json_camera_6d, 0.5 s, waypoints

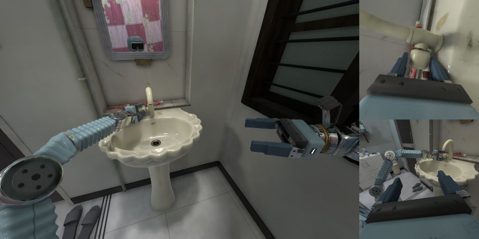R 202 38 337, -95 -5 31, 29 -52 80, 94. L -237 -58 763, 22 -30 93, 9 95 29, 57. Camera 1178, 0 -86 -51
{"right": {"position": [0.202, 0.038, 0.337], "rotation": [-0.122, -0.852, -0.510, 0.293, -0.522, 0.801], "gripper": 0.094}, "left": {"position": [-0.237, -0.058, 0.763], "rotation": [0.971, -0.022, -0.238, 0.092, 0.952, 0.291], "gripper": 0.057}}

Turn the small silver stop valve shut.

{"right": {"position": [0.202, 0.038, 0.337], "rotation": [-0.123, -0.851, -0.511, 0.292, -0.523, 0.801], "gripper": 0.094}, "left": {"position": [-0.223, -0.041, 0.661], "rotation": [0.962, -0.145, -0.230, 0.205, 0.943, 0.262], "gripper": 0.057}}
